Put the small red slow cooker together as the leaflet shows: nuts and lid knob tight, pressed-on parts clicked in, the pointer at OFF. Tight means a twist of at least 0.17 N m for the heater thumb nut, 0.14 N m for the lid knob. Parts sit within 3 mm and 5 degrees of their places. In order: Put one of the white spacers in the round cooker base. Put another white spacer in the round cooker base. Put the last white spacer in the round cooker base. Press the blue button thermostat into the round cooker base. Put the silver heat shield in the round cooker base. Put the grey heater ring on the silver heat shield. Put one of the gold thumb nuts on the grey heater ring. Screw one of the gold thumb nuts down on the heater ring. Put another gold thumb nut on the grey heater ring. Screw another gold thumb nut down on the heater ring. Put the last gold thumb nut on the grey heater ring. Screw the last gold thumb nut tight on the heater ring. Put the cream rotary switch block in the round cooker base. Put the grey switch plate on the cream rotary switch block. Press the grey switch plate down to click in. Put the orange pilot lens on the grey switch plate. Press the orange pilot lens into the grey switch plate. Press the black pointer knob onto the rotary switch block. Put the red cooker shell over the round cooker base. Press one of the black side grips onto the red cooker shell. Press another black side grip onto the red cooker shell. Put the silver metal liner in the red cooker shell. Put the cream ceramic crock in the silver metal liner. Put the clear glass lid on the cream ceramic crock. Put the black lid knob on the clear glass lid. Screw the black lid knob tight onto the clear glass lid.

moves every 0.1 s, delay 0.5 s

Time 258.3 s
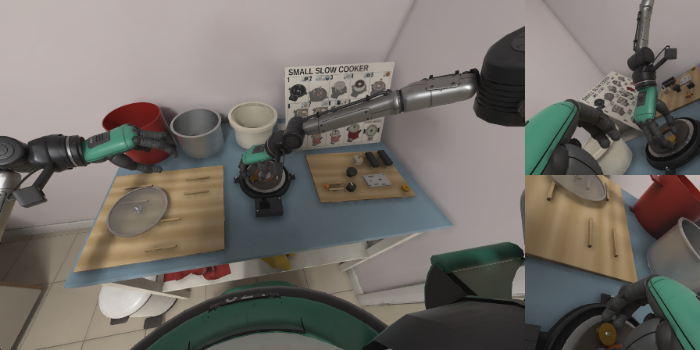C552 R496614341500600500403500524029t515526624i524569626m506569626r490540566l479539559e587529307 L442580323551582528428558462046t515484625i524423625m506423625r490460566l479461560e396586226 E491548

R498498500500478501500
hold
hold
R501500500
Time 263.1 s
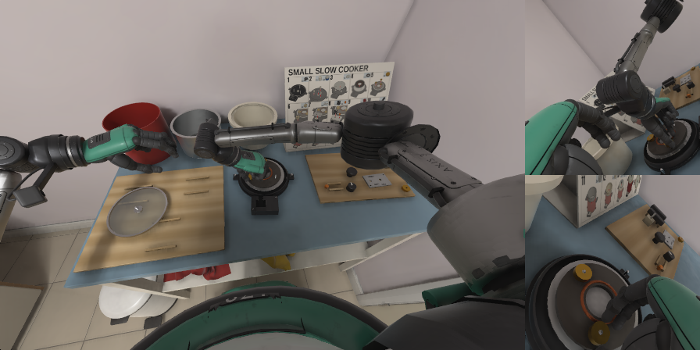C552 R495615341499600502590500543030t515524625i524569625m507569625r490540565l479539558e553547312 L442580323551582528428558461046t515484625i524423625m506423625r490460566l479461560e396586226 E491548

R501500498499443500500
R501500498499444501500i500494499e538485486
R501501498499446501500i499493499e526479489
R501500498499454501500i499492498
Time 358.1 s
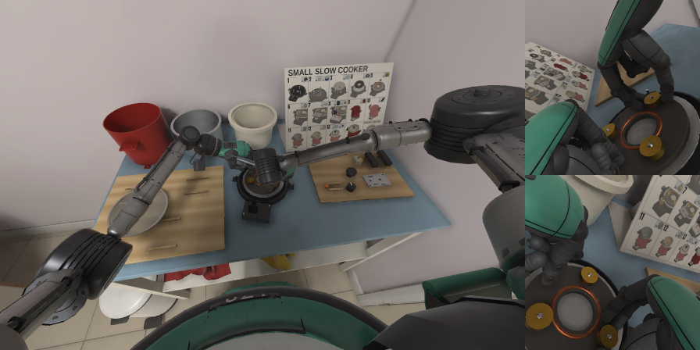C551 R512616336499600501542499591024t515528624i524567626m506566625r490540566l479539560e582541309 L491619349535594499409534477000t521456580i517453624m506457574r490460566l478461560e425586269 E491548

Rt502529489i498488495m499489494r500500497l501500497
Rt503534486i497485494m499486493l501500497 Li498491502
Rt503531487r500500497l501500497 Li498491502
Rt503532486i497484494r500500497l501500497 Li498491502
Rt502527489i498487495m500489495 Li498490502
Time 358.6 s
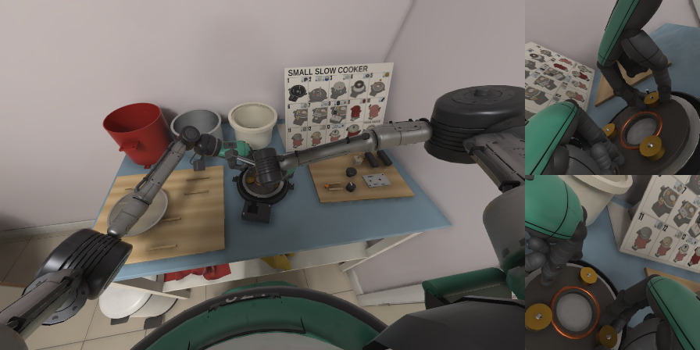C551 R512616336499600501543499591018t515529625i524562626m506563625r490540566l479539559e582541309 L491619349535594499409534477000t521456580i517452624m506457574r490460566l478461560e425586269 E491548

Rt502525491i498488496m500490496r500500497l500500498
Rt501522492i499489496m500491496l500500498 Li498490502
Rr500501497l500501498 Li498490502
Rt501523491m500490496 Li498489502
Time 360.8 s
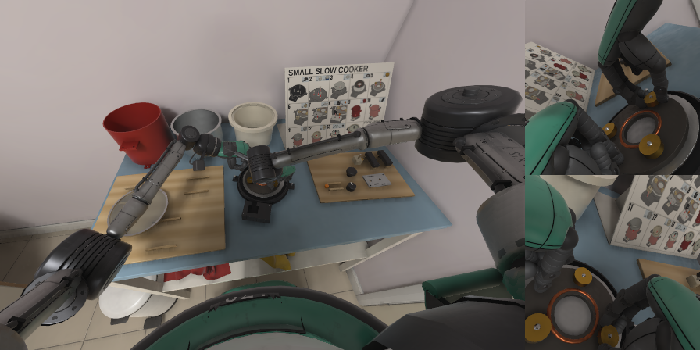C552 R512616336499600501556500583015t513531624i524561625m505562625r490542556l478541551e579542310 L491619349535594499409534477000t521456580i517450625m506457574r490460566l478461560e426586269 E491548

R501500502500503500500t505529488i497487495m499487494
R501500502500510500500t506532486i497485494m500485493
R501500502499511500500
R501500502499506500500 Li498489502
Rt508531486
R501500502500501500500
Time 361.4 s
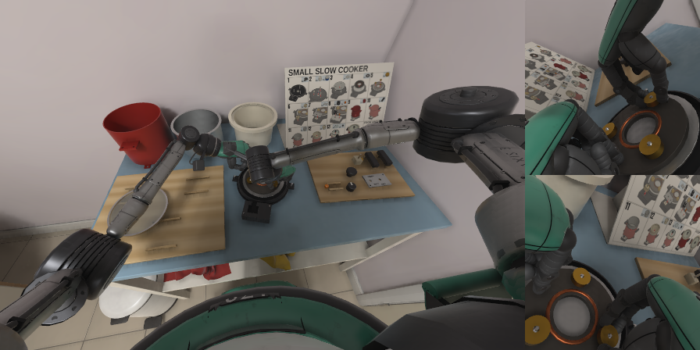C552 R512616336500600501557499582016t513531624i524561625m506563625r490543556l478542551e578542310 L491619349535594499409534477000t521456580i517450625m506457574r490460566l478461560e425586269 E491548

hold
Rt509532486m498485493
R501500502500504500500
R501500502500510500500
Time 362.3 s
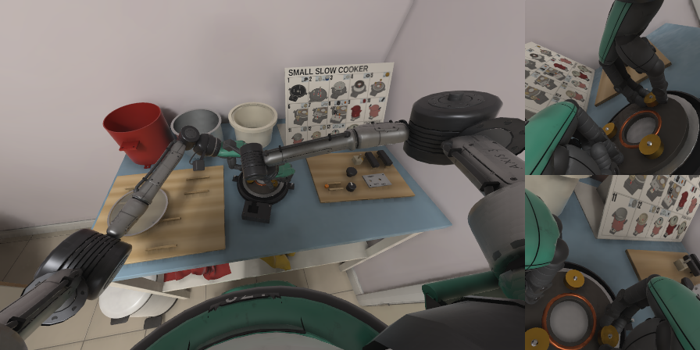C552 R512616336500600501570499571015t511531624i524560625m506563625r490543556l478542551e575545311 L491619349535594499409534477000t521456580i517449625m506457574r490460566l478461560e425586269 E491548

R501500502500508500500
hold
hold
Rt512525491i498490497m500488495
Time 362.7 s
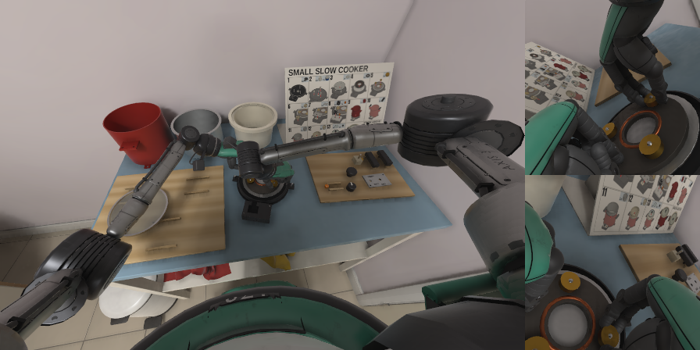C552 R512616336500600501576500565015t511531623i524560625m506563625r490543556l478542551e573545311 L491619349535594499409534477000t521456580i517449625m506457574r490460566l478461560e425586269 E491548

Rt504509498i499496499m500496498
Rt500499500i500501500m500501500
Rt500499500i500502500 Li498491502
Rt501499500i500502500m500502500
R501501501t501499500i500502500m500502500
Rt502495500i500506500m500505500r500499501l500499501 L502512500i499492501
Rt504494500i499507500m500504500r500499502l501498504
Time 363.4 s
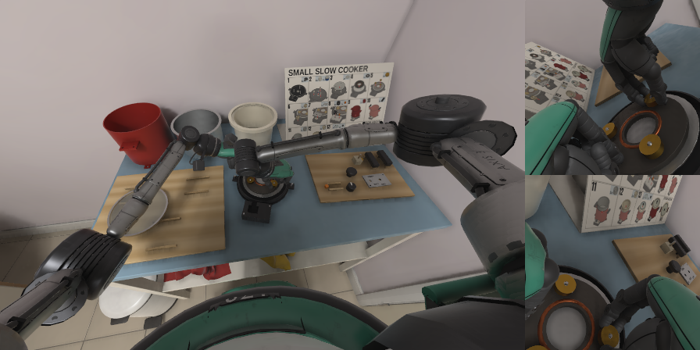C551 R512616337500600501580499560017t510530624i524560625m506564625r490543556l478542551e572546311 L491619349535594499409534477000t521456580i517449625m506457574r490460566l478461560e425586269 E491548

Rt504496500i499505500m500502500r500498506l500499503
Rt503499500r500499504l501498505
Rt501501500l500500503
Rr500498503l500500503
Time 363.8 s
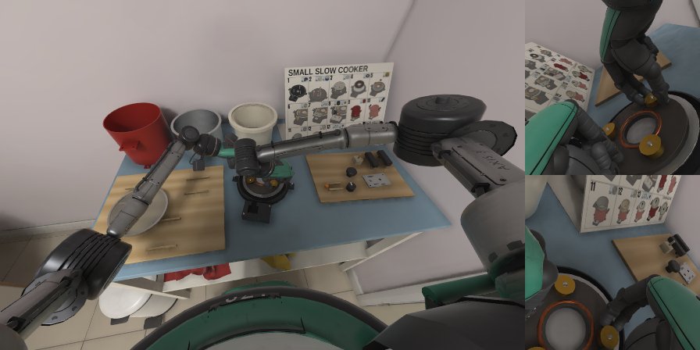C551 R512616337500600501580499560024t510527624i525564625m506567625r490543556l478542551e572546311 L491619349535594499409534477000t521456580i517449625m506457574r490460566l478461560e425586269 E491548

Rt501501500r500498503l500500502 Li498491502
Rr500499503
R500499502l501500501
R500496502r500501501l501500501
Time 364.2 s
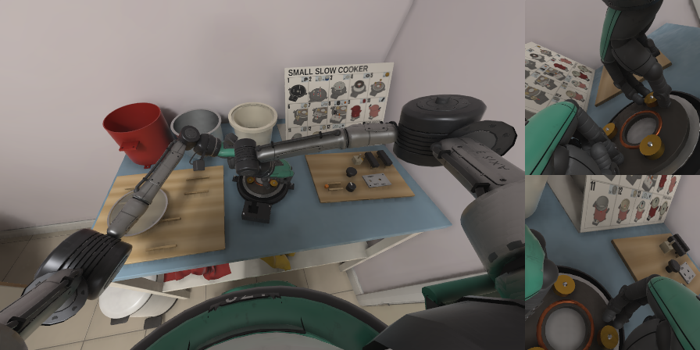C552 R512616336500600501580500560031t514523624i524569625m506569625r490541561l478540556e572546311 L491619349535594499409534477000t521456580i517450625m506457574r490460566l478461560e425586269 E491548

R501493501r500501501
R501491501r500501501l500499501 Li498492501
R501491502r500500501
R501495502r500500501
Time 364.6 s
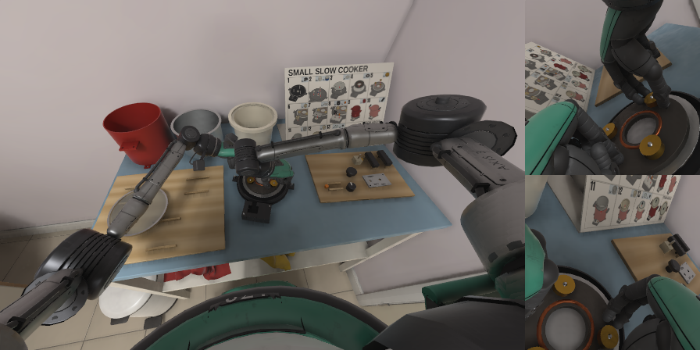C551 R512616337500600501580500560030t515524624i524569625m506569625r490539564l478540558e572546311 L491619349535594499409534477000t521456580i517450625m506457574r490460566l478461560e425586269 E491548

hold
R500500501 Li498491502
hold
hold
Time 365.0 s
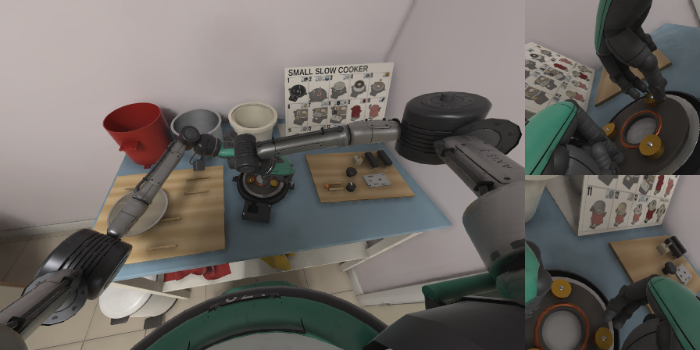C551 R512612336500600501580500560030t515524624i524569625m506569625r490540565l478539559e573544311 L491619349535594499409534477000t521456580i517450625m506457574r490460566l478461560e425586269 E491548

hold
R500496503500497500500 L502507500i498492501
R500491504500493500500 L502502500
R500492505500488500500 L502492499
R499496504500482500500 L503483496500498501500
R499499504500477500500e514488497 L505483488500491501500i500500499
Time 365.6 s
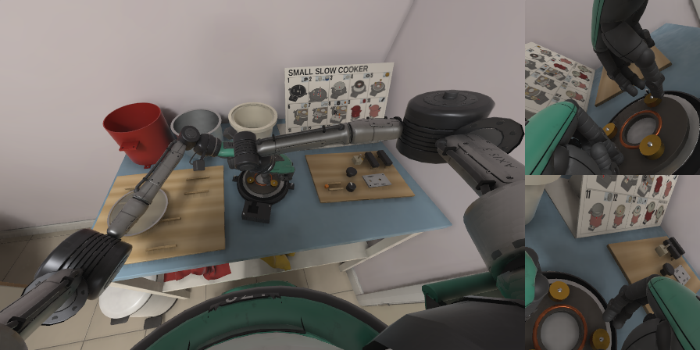C551 R512611336500600501580500560030t515524624i524569625m506569625r490540566l478539560e573544311 L491619349535594499409534477000t521456580i517450625m506457574r490460566l478461560e426586269 E491548

R498499505500473500500 L508490479500484501500i501504499
R497498506500470500500 L510495472500479500500i501504499
R498499506500469500500 L511498470500477500500
R498500507500469500500 L511506472500481500500
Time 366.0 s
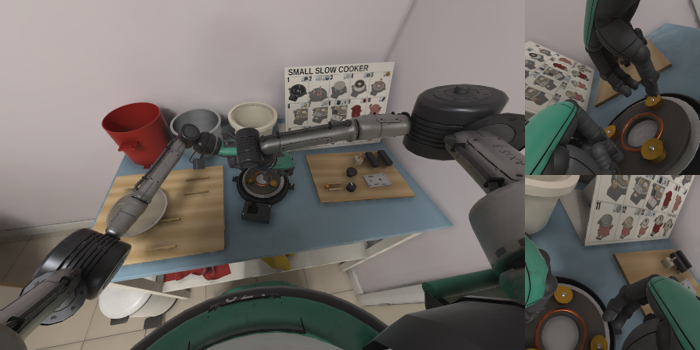C552 R512608337500600501568499573030t515524624i524569625m506569625r490540566l478539560e576541310 L492615347534594499409532475000t521456580i516447626m506457574r490460566l478461560e424586267 E491548

R498499507500469501500e524491489 L510514477500486500500
R498500507500469501500e521491489 L507518484500492500500
R498499507500469501500e521493488 L504517491
R498500507499469500500e519494489 L501510497
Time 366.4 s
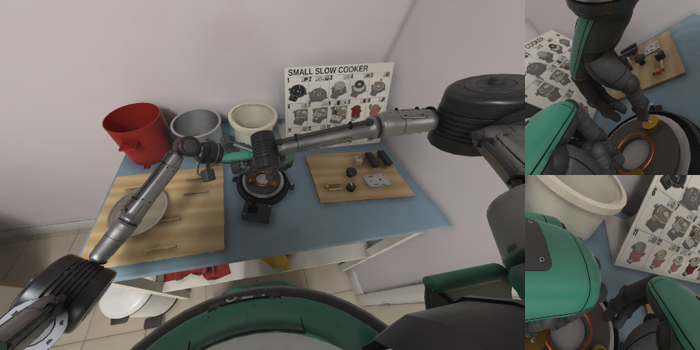C552 R511608340500600501531499595030t515524624i524569625m506569625r490540566l478539560e584537308 L495612337531595508419531450000t521456580i517452625m506457574r490460566l478461560e418593254 E491548

R498500508500469501500e515494490 L500505499
R498500508500469501500
R499499508499469501500 Li500501500
R499501507499469500500
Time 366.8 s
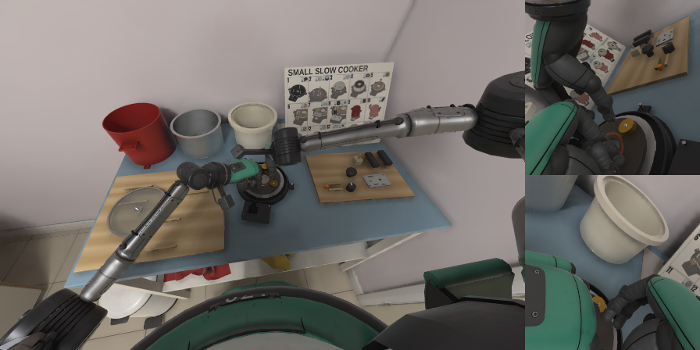C552 R509608343500600501485499599030t515524624i524569625m506569625r490540566l478539560e593534303 L499619330530594513427532440000t521456580i517452625m506457574r490460566l478461560e418597244 E491548

R498500508499469501500
R498500508499469501500
R498499508500470501500
R498499508500471501500
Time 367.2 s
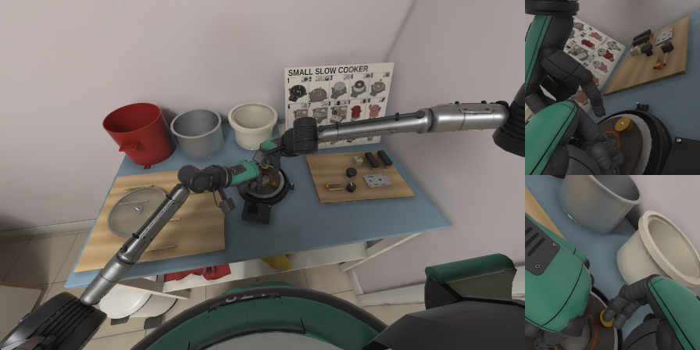C552 R509608346500600500441500581030t515524624i524569625m506569625r490540566l478539560e598531300 L499619330530594513427532440000t521456580i517452625m506457574r490460566l478461560e418597244 E491548

R497500508500472501500
R497503508500476501500
R497505507500481500500 Li500501500
R497509507500488500500
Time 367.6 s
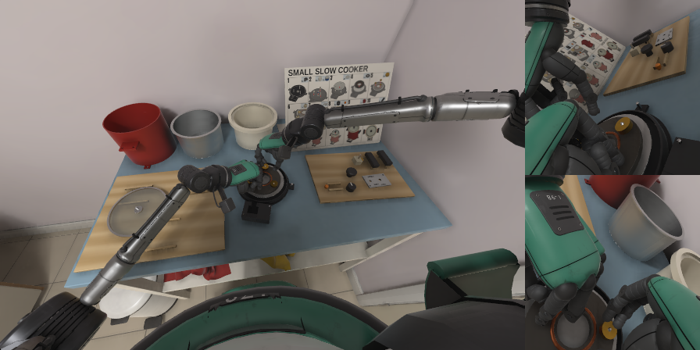C552 R508608350500600500412500547030t515524624i524569625m506569625r490540566l478539560e597529301 L499619330530594513427532440000t521456580i517452625m506457574r490460566l478461560e419597244 E491548

R497512508
R498509506500499500500 Li500501500
hold
hold
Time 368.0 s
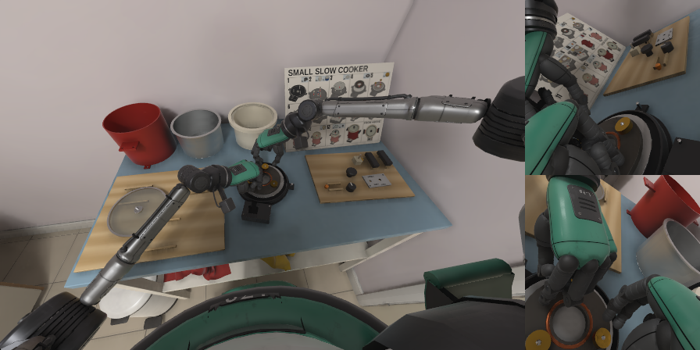C552 R506609353500600500401500513030t515524624i524569625m506569625r490540566l478539560e593536303 L499619330530594513427532440000t521456580i517452625m506457574r490460566l478461560e418597244 E491548

R501500500
hold
hold
R500500500
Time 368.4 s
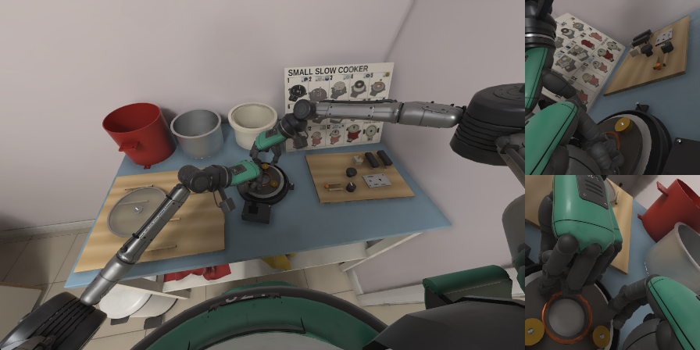C552 R505612355500600499400500509030t515524624i524569625m506569625r490540566l478539560e590539305 L499619330530594513427532440000t521456580i517452625m506457574r490460566l478461560e418597244 E491548

R500500499
hold
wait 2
L499506499
L499508499i500502499
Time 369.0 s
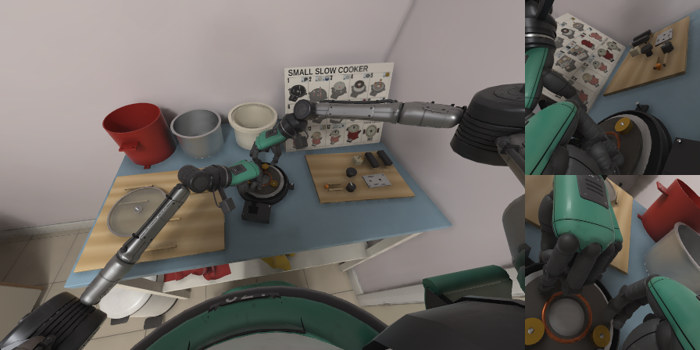C552 R506612355500600500400500509030t515524624i524569625m506569625r490540566l478539560e590539305 L499619330530594513427532440000t521456580i517452625m506457574r490460566l478461560e418597244 E491548

L500509500
L500510500i500503499
L499511499i500501500
L499511499i500501499
Li500502499
L500511500
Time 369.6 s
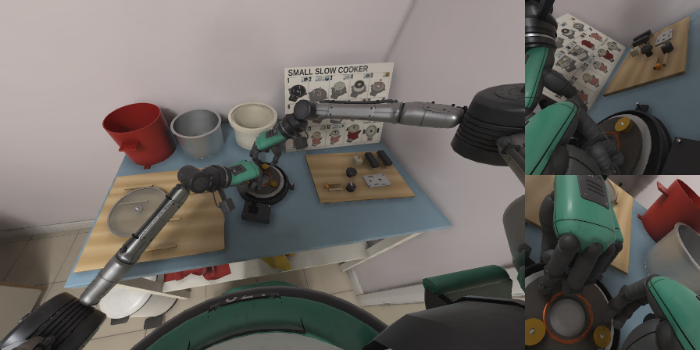C552 R506612355500600500400500509030t515524624i524569625m506569625r490540566l478539560e591539305 L499619330531594514427533440000t521456580i517451625m506457574r490460566l478461560e418597244 E491548

Li500504499
Li500504499
hold
R500502501
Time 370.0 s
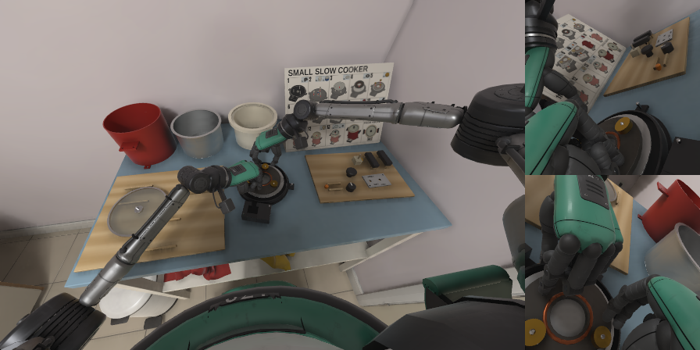C552 R506612355500600500400500509030t515524624i524569625m506569625r490540566l478539560e591539305 L499619330531594514427533440000t521456580i517451625m506457574r490460566l478461560e418597244 E491548

R500505501
R499508501
R499509501500499500500e496501502 Li500502499
R500507501
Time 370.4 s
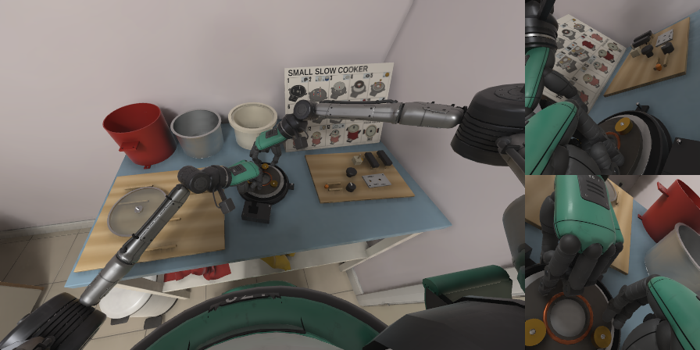C552 R506612355500600500400500509030t515524624i524569625m506569625r490540566l478539560e591539305 L499619330531594514427533440000t521456580i517452625m506457574r490460566l478461560e418597244 E491548

hold
Li500502499
L499511499
R500501501
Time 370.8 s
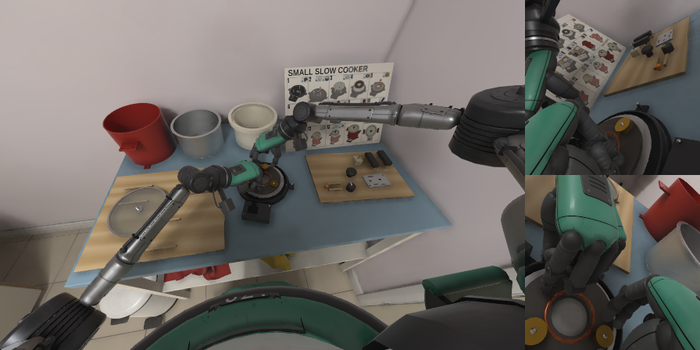C552 R505614355500600500400500509030t515524624i524569625m506569625r490540566l478539560e589540305 L499619330531594514427533440000t521456580i517452624m506457574r490460566l478461560e418597244 E491548

hold
hold
hold
Rt500501500i500499500m500498500
Rt500504500i500497500m500495500
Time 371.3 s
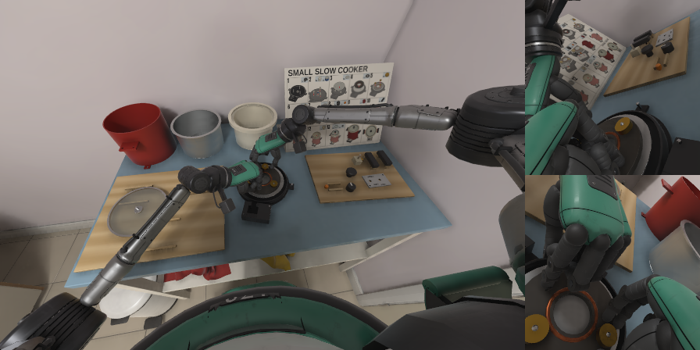C552 R505615355500600500400500508030t515524624i524569625m506569625r490540566l478539560e589540306 L499619331531594514427533440000t521456580i517453624m506457574r490460566l478461560e418597244 E491548

Li500501500
Ri500497500m500495500
Rt500503500i500497500m500495500
Ri500497500m501500500 Li499500500
Rt500503501i500496501m500501500 Li500501500
Rt500498500i500499500
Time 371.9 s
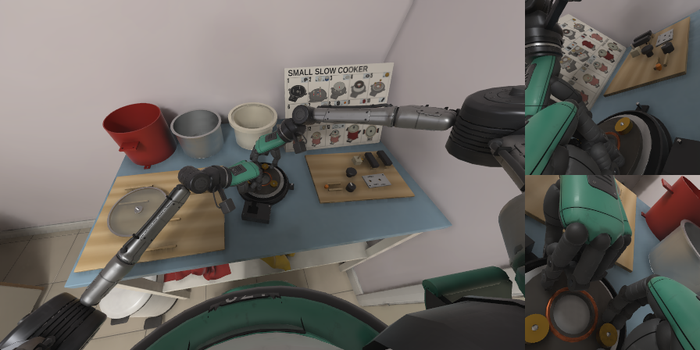C552 R505616355500600500400500508025t515526624i524567625m506566625r490540566l478539560e589540306 L499619331531594514427533440000t521456580i517453624m506457574r490460566l478461560e418597244 E491548

Rt501510497i499496498m499492497r500500499l501500499
Rt502521492i498491496m499488495r500500497l501500497
Rt502519494m500489496
Rt502521493i499490497m500489496r500500497l501500497
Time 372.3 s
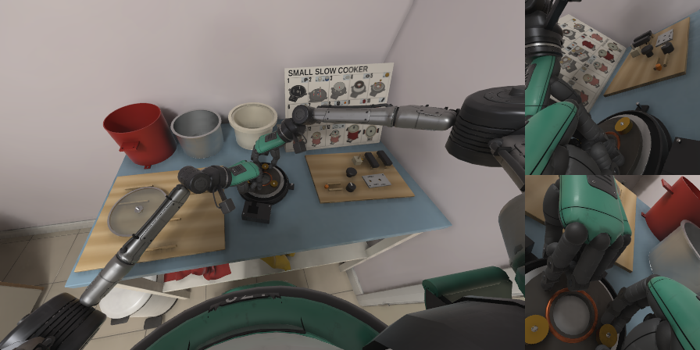C551 R505616355500600500400500508020t515529624i524564625m507564626r490540566l478539560e589540306 L499619330531594514427533440000t521456580i517452625m506457574r490460566l478461560e418597244 E491548

Rr500500497l501501497
hold
Rt502521492i498490497m500488495r500500497l500500498
Rt502522492r500501497l500500498
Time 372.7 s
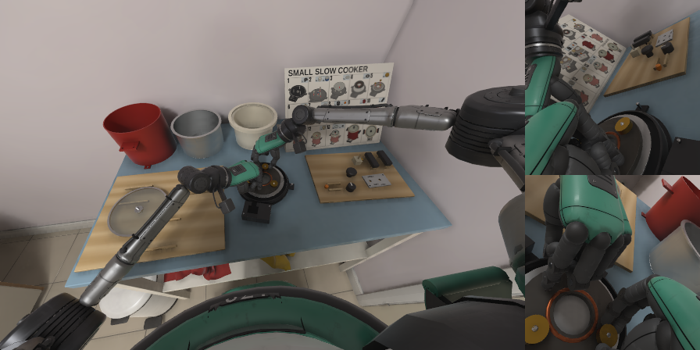C551 R505616355500600500400500508017t516531623i523563625m506562625r490540564l479539558e589540306 L499619330531594514427533440000t521456580i517452625m506457574r490460566l478461560e418597244 E491548

Rt502523491i498489496l500500498 Li500502499
Rm499487494r500501498l500501498
Rt502524491i498488496
Rr499501499l500501499 Li500503499
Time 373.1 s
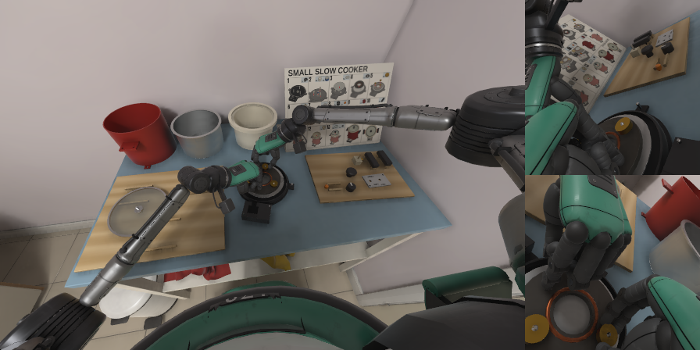C551 R505616355500600500400500508016t516531624i524563625m506562625r490540561l479540554e589540306 L499619330531594514427533440000t521456580i517452625m506457574r490460566l478461560e418597244 E491548

Rt502525490m499486494r499501499l500501499
hold
Rt502526489i498487495r500501499 Li500503499
Rt502527489m500486493r500502499
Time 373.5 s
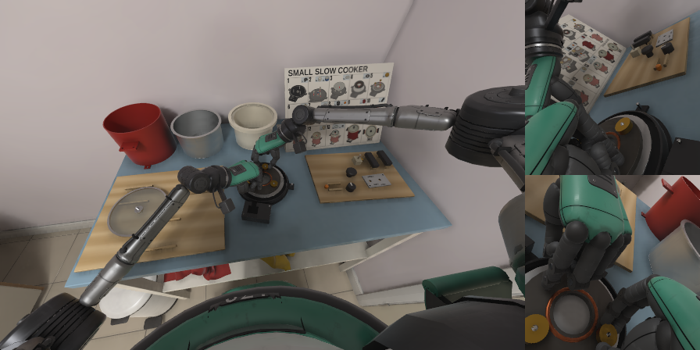C551 R505616355500600500400500508016t516531624i523563625m506562625r490541557l478541551e589540306 L499619330531594514427533440000t521456580i517452625m506457574r490460566l478461560e418597244 E491548

R500500501m500485493
hold
Rt503528488i498486495
Rt503529488
hold
R500500501500501500500
R500500501500506500500
R500500501500512500500
R500500501500516500500
R500500501500516500500
R500500501500510500500
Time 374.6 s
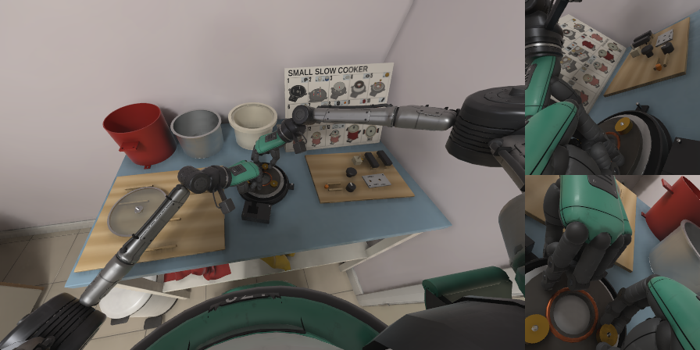C552 R505616355500600500400500509016t515532624i524562625m506562625r490543556l478542551e589540306 L499619330531594514427533440000t521456580i517452625m506457574r490460566l478461560e418597244 E491548

R500500502500504500500m499483492
Rt508529488i497488496
hold
R501500502500501500500
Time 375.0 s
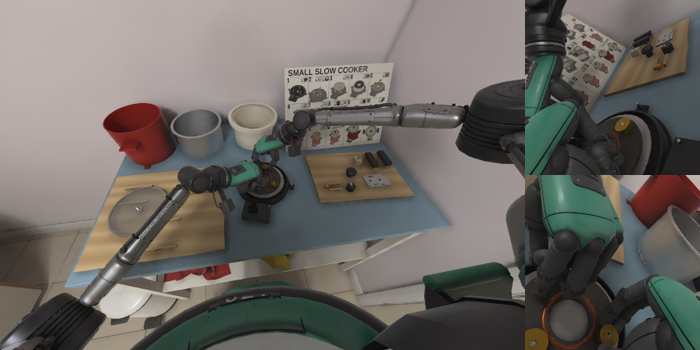C551 R505616355499600500404500529015t512532623i524562624m506563625r490543556l478542551e591536305 L499619331531594514427533440000t521456580i517452625m506457574r490460566l478461560e418597244 E491548

R501500502500504500500
R501500502500507500500t509529487i498487495e499490501
R501500502500506500500
hold
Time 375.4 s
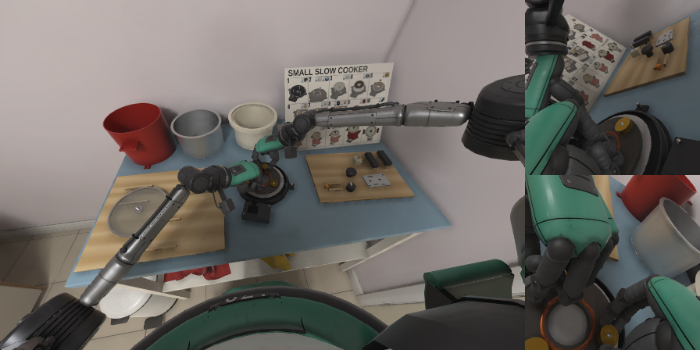C551 R505616355499600500405499532016t512532623i524562625m506563625r490543556l478542551e591535305 L499619331531594514427533440000t521456580i517452625m506457574r490460566l478461560e418597244 E491548

hold
R500500502500504499500
R500500502500508499500t511529487m499482491
R501500502500506500500
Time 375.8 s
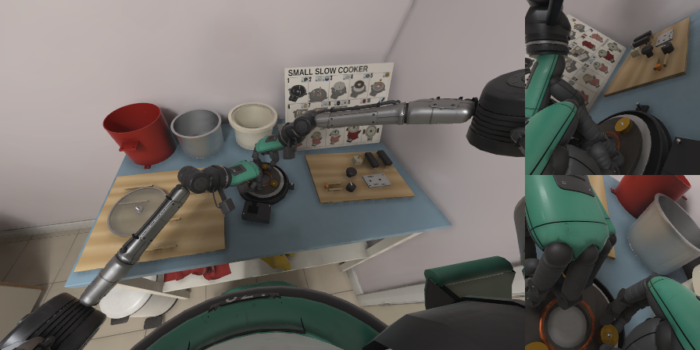C552 R505615355499600500408499538015t512532623i524562625m506563625r490543556l478542551e591532305 L499619330531594514427533440000t521456580i517452625m506457574r490460566l478461560e418597244 E491548

hold
hold
R500500501i496485495m500484493
Rt508522492i497488496m500488495
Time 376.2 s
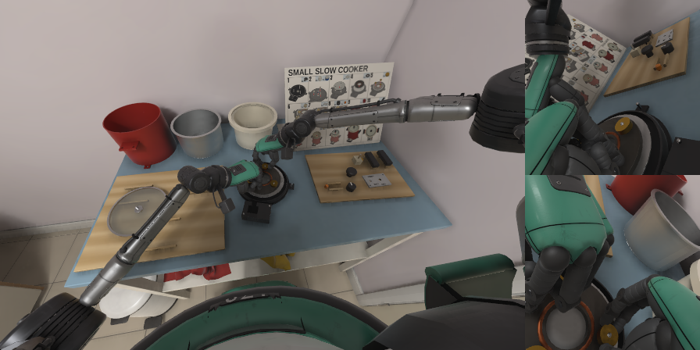C552 R505615355500600500410500543015t512532623i524562625m506563625r490543556l478542551e591531305 L499619330531594514427533440000t521456580i517452625m506457574r490460566l478461560e418597244 E491548

Rt503508498i499496499m500496499 L499507500
Rt499500500i501500500m500501500 L499502499
Rt500499500i500501500m500502500 L498492500
R500499500t500499500i500501500m500502500 L494481499500501500500
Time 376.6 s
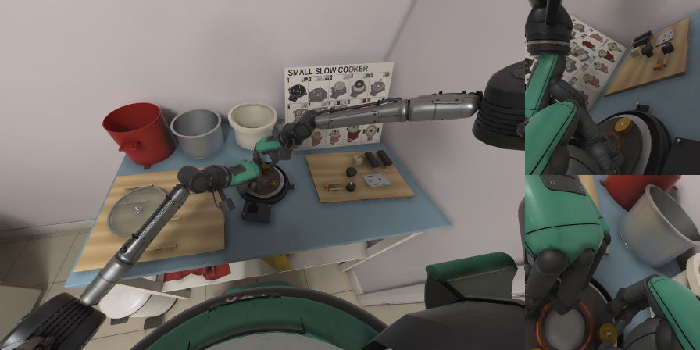C552 R506615355499600500410499544015t513532623i524563625m505561625r490543556l478542551e591530305 L499619330531594514427533440000t521456580i517452625m506457574r490460566l478461560e418597244 E491548

Rt500498500i500502500m500503500 L480475497502502498500i500501500
R500497500t501494500i500505500m500505500r500499501l500499501 L466476494503503497500i500499500
R500488499i499506500m501505500r500499502l501497503 L457477493504503496500i500498501
R500479499t502496500i499503500m501504500r500498506l501498505 L455477492505503496500i500498501
R500477500r500499504 L455478492505504496500
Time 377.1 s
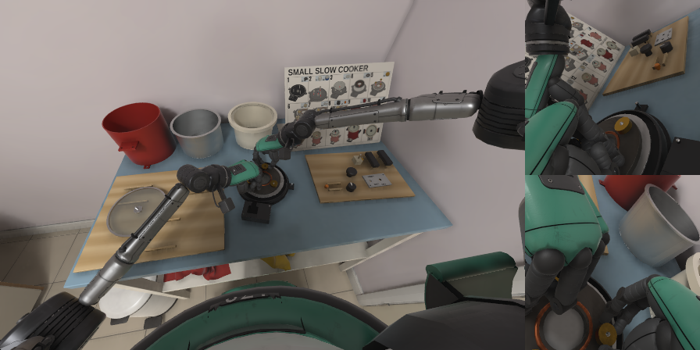C552 R505615355499600500411499545019t512530624i525565625m505563625r490543556l478542551e591530305 L498616330530594513427532440000t521456580i517454624m506457574r490460566l478461560e417596244 E491548

R500481500t501500501r500499507e502490498 L456477493504504496500e477486480
R500488500t501500501r500499505l500500502 L456477493504504496500
Rr500499503 L455478493504504496500
Rr500500501l500500502 L455478493504503496500
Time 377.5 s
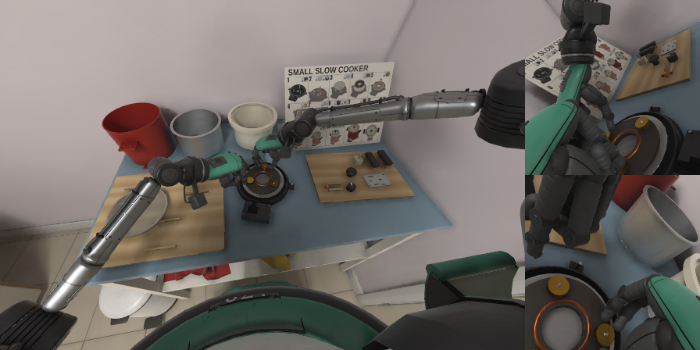C552 R506612354499600500411499545030t513525624i525570625m505568625r490542558l479539553e592528304 L483606327535592517426538444000t521456580i518454624m506457574r490460566l478461560e404591237 E491548

Rr500500501 L455478493504503496500
Rl500500502 L457479493504504496500
L461481494504504496500
L469485495503503497500
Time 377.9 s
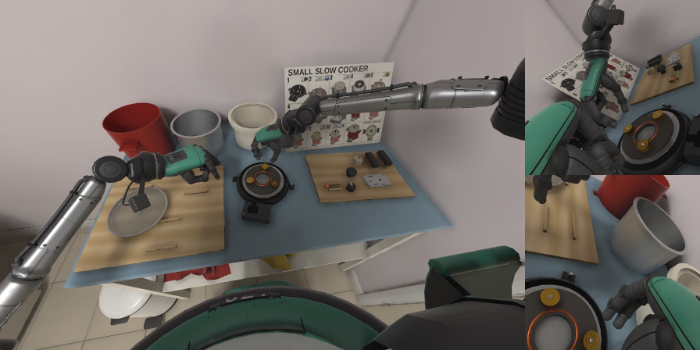C552 R505605355499600500411499545031t515524625i524570625m506570625r490540565l479539557e593526303 L464596324541589521426546452000t521456580i518452624m506457574r490460566l478461560e395585229 E491548

L478490497502501498500
L489495499
Rl501500500
L500499500
